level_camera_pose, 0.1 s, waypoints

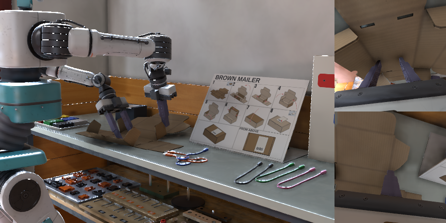R -5 329 1719, 16 96 23, 79 2 -61, 0. L -164 373 1665, 42 81 -40, 69 0 73, 59. Base. Camera 393, 0 16 99, 100 0 0
R499582680516596523579502439000 L459593666542581460569500573059 B500500500

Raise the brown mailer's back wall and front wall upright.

R496580675513597522579503439000 L458597666541583461569500573060
